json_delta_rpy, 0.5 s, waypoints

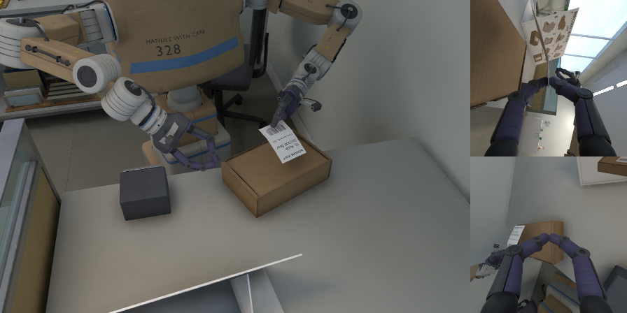R 562 -134 208, 36 62 -70, 5 -76 -65, 0, tips 0 -7 146, 0 7 146. L 476 83 170, 58 -81 -9, 17 2 98, 0, tips 0 8 146, 0 -5 146. Base. Camera 1188 -383 832, -66 33 -67, 46 89 -2

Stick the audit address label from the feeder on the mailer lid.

{"right": {"position": {"x": 0.3, "y": 0.2, "z": -0.3}, "rotation": {"roll": -0.6, "pitch": -1.3, "yaw": 2.1}, "thumb": {"thumb_x": 0.0, "thumb_y": 2.8, "thumb_z": -1.1}, "index": {"index_x": 0.0, "index_y": -3.8, "index_z": -1.5}}, "left": {"position": {"x": 3.9, "y": 6.5, "z": -0.4}, "rotation": {"roll": -0.2, "pitch": -0.1, "yaw": 0.5}, "thumb": {"thumb_x": 0.0, "thumb_y": -3.6, "thumb_z": -1.4}, "index": {"index_x": 0.0, "index_y": 5.3, "index_z": -2.3}}, "base": {"forward": 0.0, "left": -0.1, "turn_left": 0.0}}
